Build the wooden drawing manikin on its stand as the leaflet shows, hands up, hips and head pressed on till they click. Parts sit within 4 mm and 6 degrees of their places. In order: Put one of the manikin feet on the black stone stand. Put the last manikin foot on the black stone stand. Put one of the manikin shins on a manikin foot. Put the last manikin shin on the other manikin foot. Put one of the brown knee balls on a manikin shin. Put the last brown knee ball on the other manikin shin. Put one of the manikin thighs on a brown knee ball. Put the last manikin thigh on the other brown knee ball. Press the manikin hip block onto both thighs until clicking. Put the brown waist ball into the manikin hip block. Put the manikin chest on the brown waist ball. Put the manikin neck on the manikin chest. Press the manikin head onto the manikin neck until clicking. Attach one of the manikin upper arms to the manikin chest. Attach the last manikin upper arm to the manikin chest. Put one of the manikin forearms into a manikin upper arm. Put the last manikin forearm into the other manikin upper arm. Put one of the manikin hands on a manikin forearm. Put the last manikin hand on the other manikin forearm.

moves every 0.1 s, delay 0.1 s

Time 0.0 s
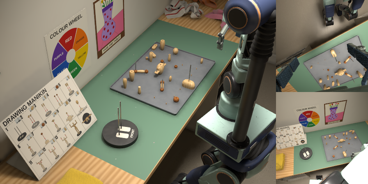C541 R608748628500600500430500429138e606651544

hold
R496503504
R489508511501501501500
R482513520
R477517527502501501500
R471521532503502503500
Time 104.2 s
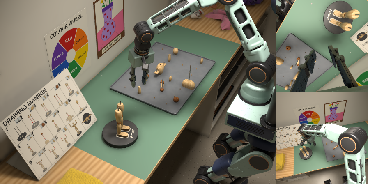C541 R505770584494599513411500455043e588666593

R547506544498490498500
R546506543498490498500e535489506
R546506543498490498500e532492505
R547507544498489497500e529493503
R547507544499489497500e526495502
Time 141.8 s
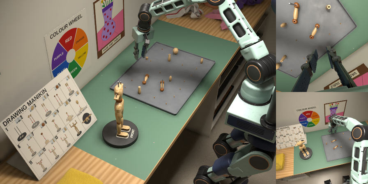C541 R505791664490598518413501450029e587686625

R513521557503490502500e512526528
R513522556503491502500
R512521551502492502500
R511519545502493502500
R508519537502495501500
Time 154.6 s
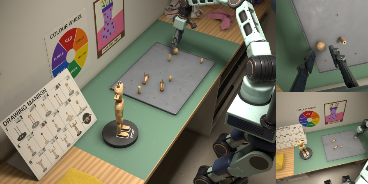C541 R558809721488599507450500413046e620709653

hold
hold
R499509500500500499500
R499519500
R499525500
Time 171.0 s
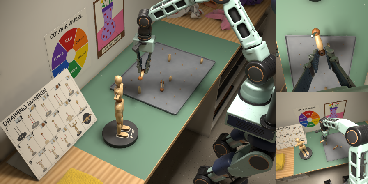C541 R508780618499600501403499525021e587672605

R492463448500499499500e503488478
R492463448500498499500
R492463448499498500500
R492464448
R491463448499499500500
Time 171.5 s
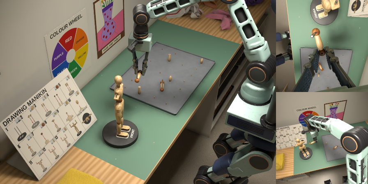C541 R504759589499600501402499522021e589665593

R491464449500498500500
R488465449
R484467450499499500500
R477473456499499500500e472516486
R470482465500499500500
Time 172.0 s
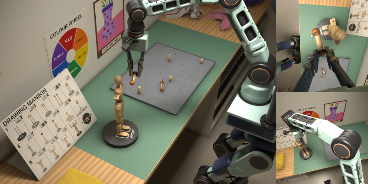C541 R498739560499600500402499520021e584665581

R464496476500499500500
R462510486
R471523494
R483529497
R493526499
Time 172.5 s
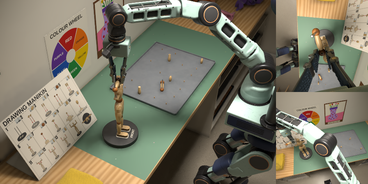C541 R482739548500600500402500519021e565681573

R498519500500499501500
R500510501
hold
hold
hold
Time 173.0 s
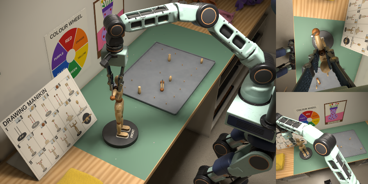C541 R480748547499600500402499518021e564682574

hold
R500502500
R499504500
R499506500
R500506500
R501505500
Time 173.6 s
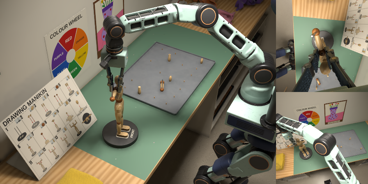C541 R480749547499600500402499518021e564682574

R500504500
R500505500
R500506500
R500505501
R500505501499500500500
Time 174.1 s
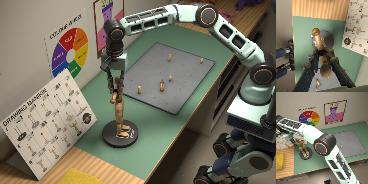C541 R480752547499600500402499518021e564682574

R500505500
R500505499
R500505499
R500505500
hold
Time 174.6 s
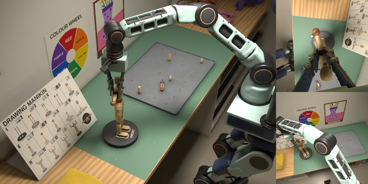C541 R480755547499600500402499518021e564682575

R500501500
hold
hold
R500504500
R500507500
R500506501
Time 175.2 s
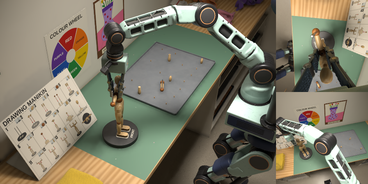C541 R480757547499600500402499518021e564682575

hold
hold
R500500500
R500500500500500500513
hold
hold
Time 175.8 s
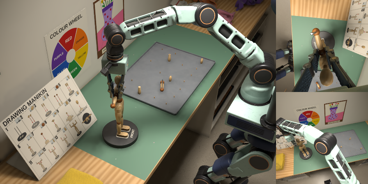C541 R480758547499600500402499518025e564682576

hold
hold
hold
R499493493e498502498
R498485485e497503493
R502483483e500499492
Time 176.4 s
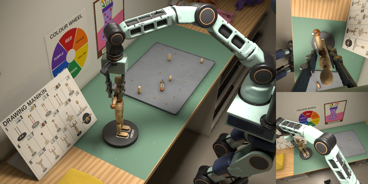C541 R480756545499600499402499518034e563683575

R509486488
R522491497
R533497505501500500500
R538503515
R538509525501499499500
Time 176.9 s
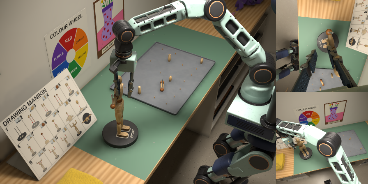C541 R490751543498600501402498518034e570675575

R534515537
R530520545501499499503
R526523550502499499500e523490518
R523523551502498499500
R520524552502498499500
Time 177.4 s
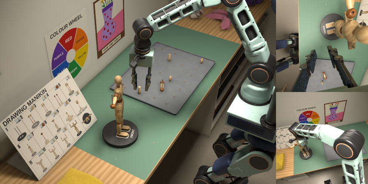C541 R507761566499600503401498516037e587664584

R519525552502499499500
R518525552503499499500
R518524553503498499500
R518524552502498499500
R518525552502499499500e504504520
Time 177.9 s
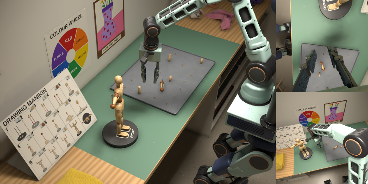C541 R516775595500600507401499512037e593663592

R518525552503499499500e503506521
R518525552503499500500
R518525552502498500500
R518525552502498500500
R517527551503499500500
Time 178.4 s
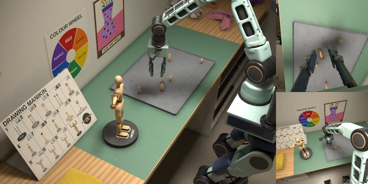C541 R526789625501599510400500509037e595666603

R516529548
R514530543502499500500e497516525
R512531536502499500500e496517524
R509530525
R506529516
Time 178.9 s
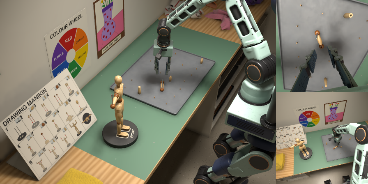C541 R533805648501599513400500508037e593675616

R502524508
R500517502502499500500
R500509500
hold
hold
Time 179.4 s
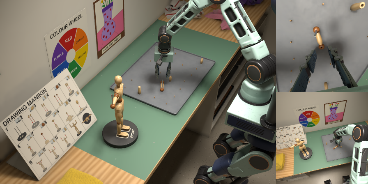C541 R534815651501599515400500507037e589681620

hold
R500508499
R500516500
R499518500499501500500
R500517500
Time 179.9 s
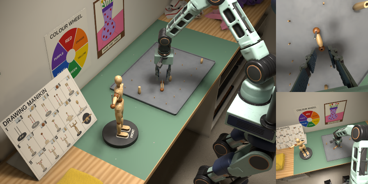C541 R534819651501599515400500507037e587682621

R500514500
R500510500
hold
R500501500
hold
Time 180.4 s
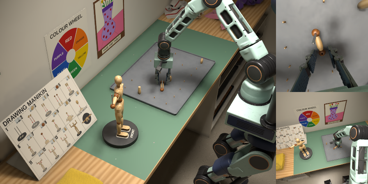C541 R534825651501599514400500508037e584686623

R500500500500500500463
hold
hold
hold
hold
hold
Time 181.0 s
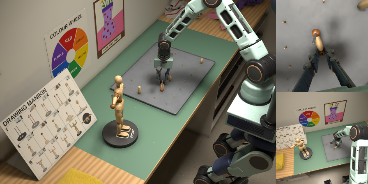C541 R534825651501599514400500508021e584686623

hold
hold
R500491500500499500500
R499480499500497500500e511489497
R496469493500491500500e516483494
R491463485500483500500e518480491
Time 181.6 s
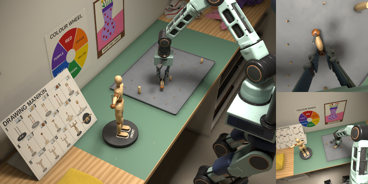C541 R534819651500599514400500504021e586684622

R483461474500474500500e516480488
R477462466500467499500e514482488
R475465463500464499500
R477469465499464500500
R479471467499464500500
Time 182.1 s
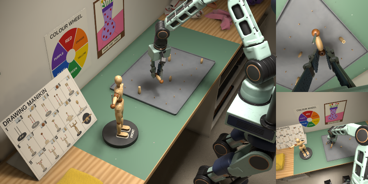C541 R524799634493599513414501450021e594673615

R480473469499464500500
R479474469499464500500
R480474470500464500500e505502506
R481475471500464500500
R481476472499464500500
